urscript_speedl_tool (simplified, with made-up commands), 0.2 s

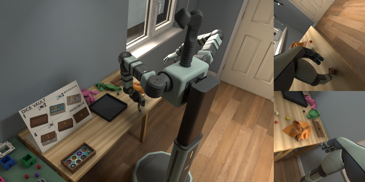R 362 982 1644, -2 100 -1, -100 -2 8, 81, tips 13 -10 103, 18 89 104, 3 90 105, -11 90 102. L 117 1150 1269, -1 100 0, -55 0 -83, 36, tips 13 -15 105, 20 -64 105, 6 -64 105, -8 -34 55. Base. Camera 1194, 5 62 79, 100 -8 0

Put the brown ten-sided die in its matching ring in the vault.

right: speedl(in_tool([0.000, 0.000, 0.000, 0.00, 0.00, 0.00]), a=5)
right: rq_move(0)
right: set_thumb([0.000, 0.000, 0.000])
right: set_index([0.000, 0.000, 0.000])
right: set_middle([0.000, 0.000, 0.000])
right: set_ring([0.000, 0.000, 0.000])
left: speedl(in_tool([-0.003, 0.006, 0.019, 0.00, 0.00, 0.07]), a=5)
left: rq_move(141)
left: set_thumb([0.000, 0.000, 0.000])
left: set_index([0.000, 0.000, 0.000])
left: set_middle([0.000, 0.000, 0.000])
left: set_ring([0.000, 0.000, 0.000])
set_base([0.000, 0.000, 0.00])
